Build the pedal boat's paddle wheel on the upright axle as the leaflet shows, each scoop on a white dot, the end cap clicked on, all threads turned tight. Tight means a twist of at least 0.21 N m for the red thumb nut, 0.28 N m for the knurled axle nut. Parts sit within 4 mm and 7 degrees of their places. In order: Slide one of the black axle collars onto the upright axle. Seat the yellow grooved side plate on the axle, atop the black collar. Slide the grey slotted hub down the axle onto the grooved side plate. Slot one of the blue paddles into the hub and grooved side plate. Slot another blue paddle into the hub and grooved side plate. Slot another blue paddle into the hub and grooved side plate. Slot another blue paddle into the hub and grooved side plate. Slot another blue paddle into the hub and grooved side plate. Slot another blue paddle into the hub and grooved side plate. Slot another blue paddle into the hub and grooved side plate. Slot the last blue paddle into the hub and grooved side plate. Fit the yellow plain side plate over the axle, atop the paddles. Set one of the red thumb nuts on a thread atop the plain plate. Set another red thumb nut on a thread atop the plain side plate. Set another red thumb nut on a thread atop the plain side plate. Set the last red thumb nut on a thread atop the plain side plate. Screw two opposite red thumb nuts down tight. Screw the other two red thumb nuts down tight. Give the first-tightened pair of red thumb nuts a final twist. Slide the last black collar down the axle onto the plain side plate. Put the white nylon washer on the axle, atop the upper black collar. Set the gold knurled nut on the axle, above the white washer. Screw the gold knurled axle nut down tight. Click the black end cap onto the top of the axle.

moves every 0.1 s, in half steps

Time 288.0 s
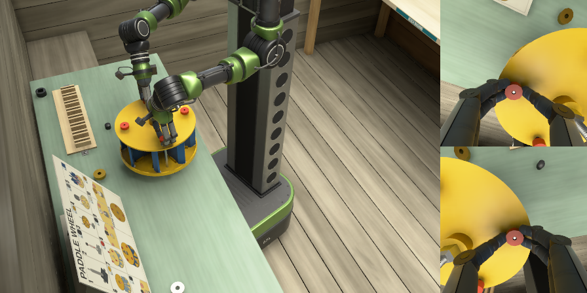C545 R434761561501600502482499598018t500482644i512517645m488517646e466706657 L452761515500600499445501584018t500520645i512486646m488483646e528707556

R501496502496574502500 L503498501502576499500
R503496501496540502500 L503498501502542499500
Lt500492497i500505498m500507498
hold
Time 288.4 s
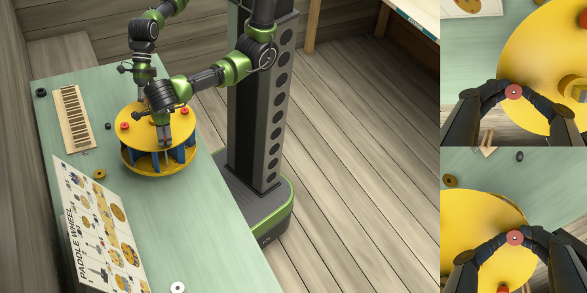C545 R434761561501600500514500599018t500482644i512517645m488517646e466706660 L452761515500600500475500597018t500520645i512486646m488483646e524707552

R503498501
Lt500491497
R501498502500496500500t500510497i500493498m500492498 L502496504500494500500t500493498i500504499m500506498
R501498502500476500500t500503499i500498499m500498499 L501496502500474500500t500498500i500501500m500502500
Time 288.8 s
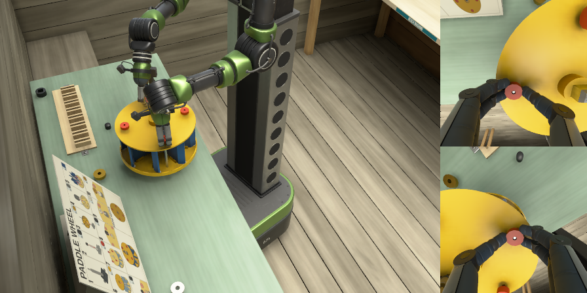C545 R434761561500600500513500599019t500482644i512518646m488518646e466706660 L452761515500600500475500597019t500520645i512485646m488483647e524707552

R503496501500448500500t500499500i500501500m500501500 L501496502500446500500t500501500i500499500m500499500
R504496503500412500500t500498500i500502500m500502500 L503496501500410500500t500502500i500498500m500498500
R504496503500384500500t500497500i500503500m500503500 L503496501500380500500t500503500i500496500m500497500
R503496501500364500500t500497500i500503500m500504500 L503498501500360500500t500504500i500494500m500495500
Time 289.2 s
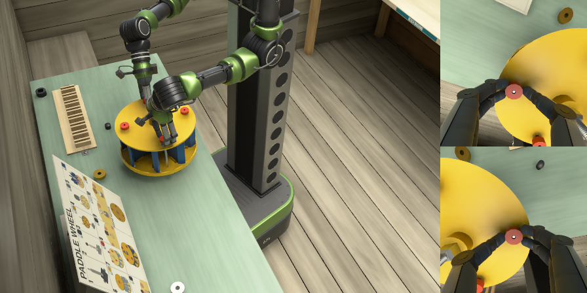C545 R434761562500600501465499594025t500478645i512520646m488520646e466706657 L453761515501600500430501572026t500524645i512482646m488480647e529707557

R502498499499358498500 L501498502500354500500t500505500i500491500m500494500
R500498500499356498500 L500498500498354501500t500504500i500493500
R500500500499362498500t500503501i500497501m500497501 L500500500498360501500t500496500i500504500m500506499
R500498500499382498500 L498500501497378504500t500492500i500504500m500506499
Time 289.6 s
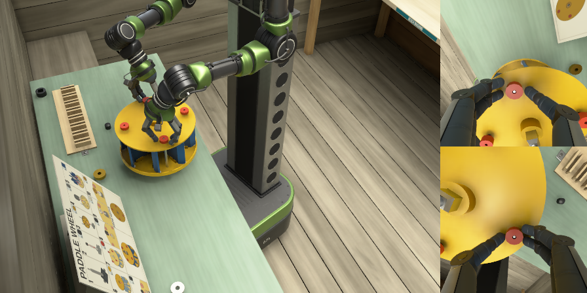C545 R434761561499600500408500539026t500478645i512521646m488521647e461707645 L453761514502600501400502498030t500525645i512478646m488478647e539707564

R501498502499410498500t500504500m500496500 L498498501497408504500t500493500i500504500m500506500
R501500502502464499500t500501500i500499500m500499500 L499498503497464504500t500495500i500504500m500504500
R502502504502520499500t500507497i500495498m500495498 L501500502497520504500i500501500m500502500
R501502502502574499500t500512495i500490496m500491496 L502500504498574501500t500493497i500505498m500507497
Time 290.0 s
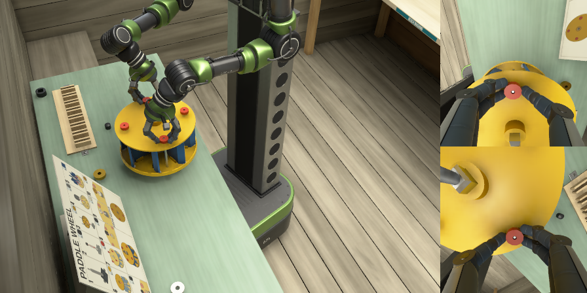C545 R435761561500600500403500523021t500480645i512519646m488518646e458707641 L452761514500600500402500480022t500520646i512482646m488481647e542707565

R501500502500608500500t500516493i500487495m500487495 L502500504500612500500t500488495i500508497m500511496
R500500500500630500500t500515494 L499500503500634500500t500492497i500505499m500507498
R501498502500640500500 L499498503501644502500t500491497i500504499m500508497
R501498502498644501500 L501498502501648502500t500490496i500505498m500510496
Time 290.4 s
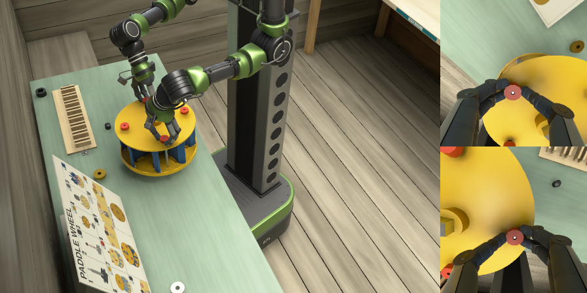C545 R434761561500600501442499581019t500482644i512518646m488517645e463707650 L452761515501600499414501551019t500519645i512484645m488482646e535707562

R501498502498642501500 L501498502501646502500t500488495i500507497m500511496
R501498502496624502500m500490497 L503498501503628501500t500486495m500512496
R501496502496598502500t500512496i500490497m500492498 L503498501503600501500t500488496i500506498m500510497
R503496501496544502500t500505499i500496499m500497499 L503496501502544499500t500495499i500502500m500504499
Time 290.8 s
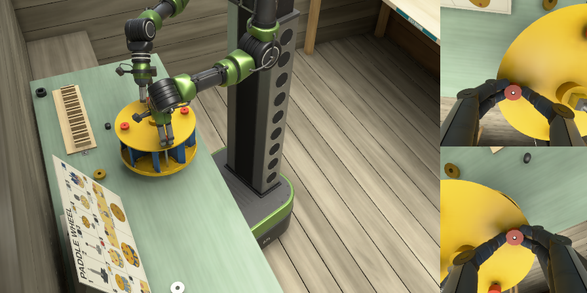C545 R434761561501600501505499600019t500481644i512518646m488517646e466706659 L452761515499600500467500594019t500519645i512485645m488482646e526707554

R503496501498488501500t500499500i500501500m500500499 L502496499502486499500t500501500i500499500m500499500
R504496503498430501500t500498500i500502500m500502500 L502496499499428498500t500502500i500498500m500498500
R504496503500392500500t500497500i500503500m500503500 L502496499500388500500t500503500i500496500m500497500
R503496501498368501500t500497500i500503500m500504500 L503496501500364500500t500503500i500496500m500497500
